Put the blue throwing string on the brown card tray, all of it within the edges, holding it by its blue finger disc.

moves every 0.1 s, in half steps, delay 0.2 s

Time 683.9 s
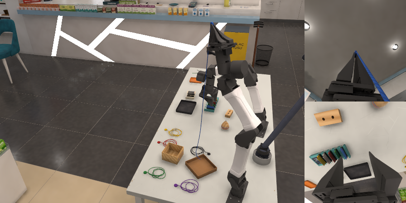C531 R598754656503600498451499413075 L559574528480404518407513466004

hold
hold
hold
hold
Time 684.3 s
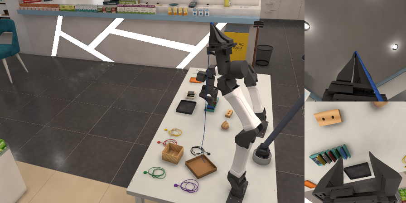C531 R598754656503600498451499413075 L559574528480404518407513466004

hold
hold
hold
hold
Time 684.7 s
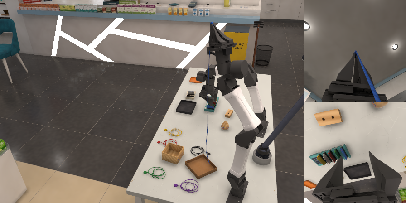C531 R598754656503600498451499413075 L559574528480404518407513466004

hold
hold
hold
hold
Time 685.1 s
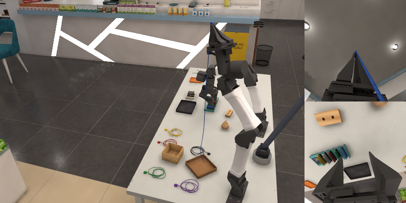C531 R598754656503600498451499413075 L559574528480404518407513466004

hold
hold
hold
hold
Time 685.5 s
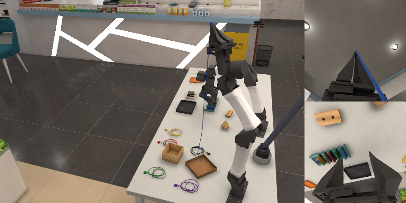C531 R598754656503600498451499413075 L559574528480404518407513466004

hold
hold
hold
hold
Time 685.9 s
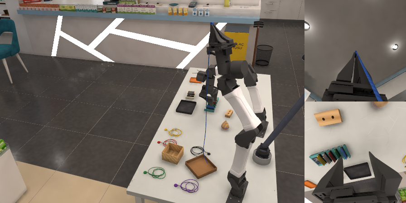C531 R598754656503600498451499413075 L559574528480404518407513466004

hold
hold
hold
hold
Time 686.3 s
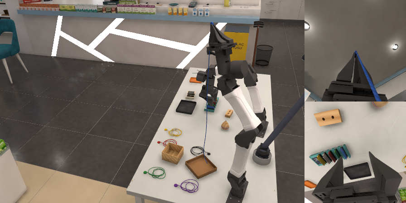C531 R598754656503600498451499413075 L559574528480404518407513466004

hold
L512524493494500497500
L514554491487502491500
L514578491480500484500
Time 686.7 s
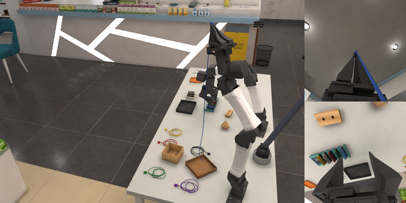C531 R598754656503600498451499413075 L559575528480404518407513466004

L514586491478500482500
L504598498474500478500
L493606507471500475500
L485612513469500474500
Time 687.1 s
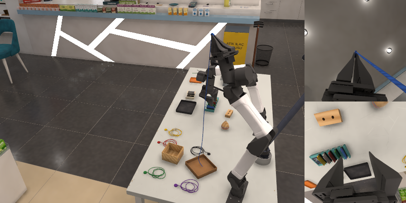C531 R598754656503600498451499413075 L561590527469410530409519464004

L482616516471500473500
L483618515469500471500
L488616510469500471500
L492614506469500474500
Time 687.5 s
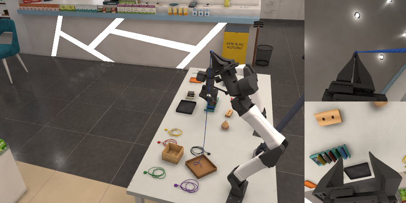C531 R598754656503600498451499413075 L560610528456423545413526459004

L496612504471502475500
L499610501472502474500
L500610500472500474500
L500612503472500474500
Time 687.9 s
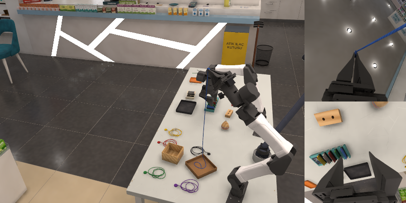C531 R598754656503600498451499413075 L558630529444441558417532453004

L499614504469500474500
L499614504469500474500
L499614504471500473500
L500612503472502474500
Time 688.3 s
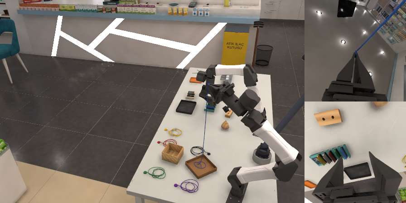C531 R598754656503600498451499413075 L559650529436462567423535447004

L500610503472502474500
L501610501471502475500
L499608499471500475500
L500610500469500474500
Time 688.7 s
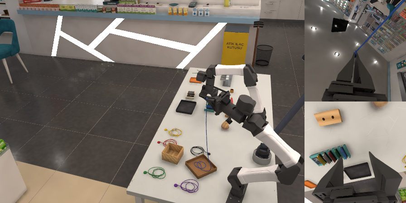C531 R598754656503600498451499413075 L558670530432485572429538441004

L500612500471500473500
L497616500471498473500
L496620502468498473500
L496618502468498473500
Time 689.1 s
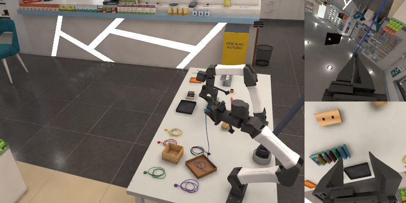C531 R598754656503600498451499413075 L558689530432509572435537434004

L496618502467500471500
L497620500467500471500
L499622499467500471500
L500620497468500473500
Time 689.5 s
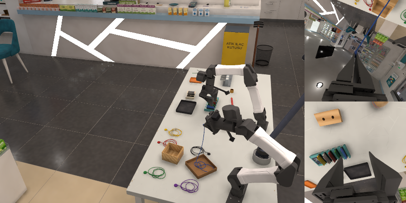C531 R598754656503600498451499413075 L557710530435534568441534427004

L501616496468500473500
L503612497469500474500
L503612497469500474500
L501612496470500477500
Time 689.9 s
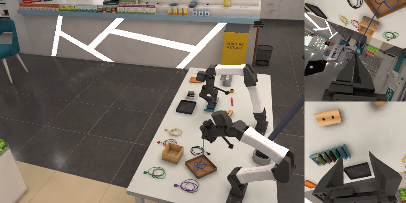C531 R598754656503600498451499413075 L557730531443556560447530421004

L500608497471500478500
L497606500472500480500
L497604500474500478500
L499602499475500480500
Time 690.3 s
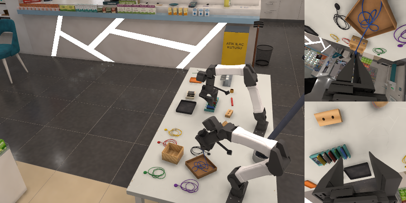C531 R598754656503600498451499413075 L557750530453574547451523416004

L500598497474500481500
L500584497478500485500
L501562499484500488500
L500536497
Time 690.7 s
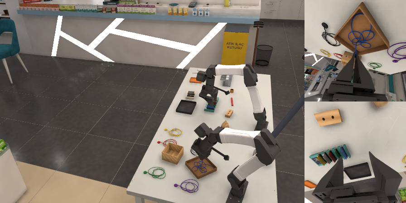C531 R598754656503600498451499413075 L557768531464587534453515413004

L500520497494500497500
hold
hold
hold
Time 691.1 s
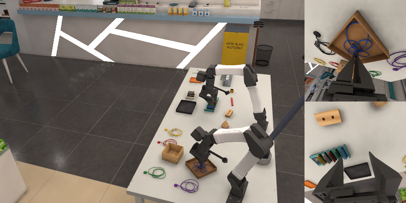C531 R598754656503600498451499413075 L557774531468590530454513412004

hold
hold
hold
hold
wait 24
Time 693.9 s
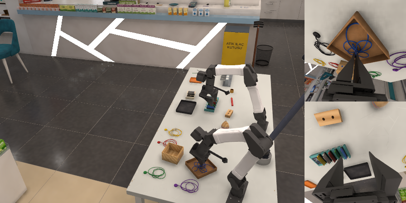C531 R598754656503600498451499413075 L557774530469590530454513412004

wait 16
L499506499499500501511
hold
hold
hold
hold
hold
L500494497
L498472496
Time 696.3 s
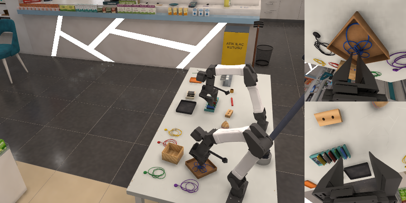C531 R598754656503600498451499413075 L557774530469590530454513412015

L501442493500498503500
L498410496503500508500
L500392494504500507540
L504388490503500506540
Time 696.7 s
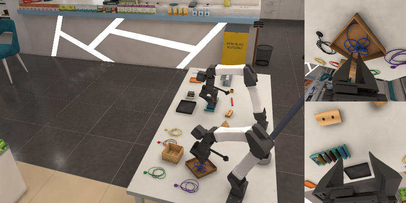C531 R598754656503600498451499413075 L558766529468590530454513412015

L508396488500500503540
L509410487500500503540
L508432488499500501540
L505460491499500501534
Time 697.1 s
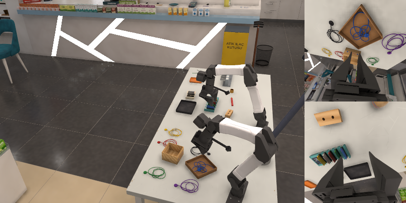C531 R598754656503600498451499413075 L559747528467589531454513412041

L503480494
hold
hold
hold
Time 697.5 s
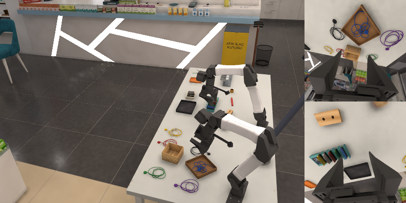C531 R598754656503600498451499413075 L560743527467589531454513412075

hold
hold
hold
hold
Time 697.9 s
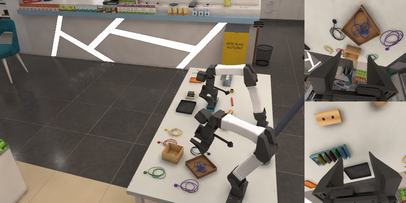C531 R598754656503600498451499413075 L560743527467589531454513412075

hold
hold
hold
hold
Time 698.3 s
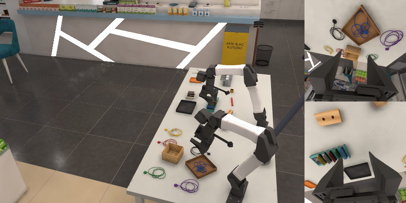C531 R598754656503600498451499413075 L560743527467589531454513412075

done
